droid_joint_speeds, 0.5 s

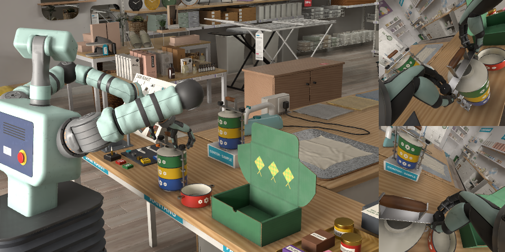R joints 110 66 -97 124 -148 98 -80, 503 -174 187, 13 16 -98, 78 -63 0, 30, tips 12 18 105, 18 60 106, 4 61 105. L joints 109 45 -94 98 96 -46 64, 528 -31 185, -13 -17 -98, -82 57 1, 30, tips 13 -18 105, 18 -61 105, 3 -61 105. Torso joints 220. Base. Camera -775 -1477 812, 68 67 -29, 69 -72 -4

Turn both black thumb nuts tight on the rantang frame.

[-0.26, 0.47, 0.10, -0.18, 1.09, -1.68, -1.88, 0.69, 0.001, 0.009, -0.002, 0.000, -0.007, -0.002, 0.000, -0.003, -0.001, 0.51, -0.49, -0.41, 0.01, 0.07, -1.08, 2.73, 0.68, 0.000, -0.008, 0.000, -0.002, 0.004, 0.000, 0.000, 0.002, 0.000, 0.000, 0.000, 0.000, 0.000]
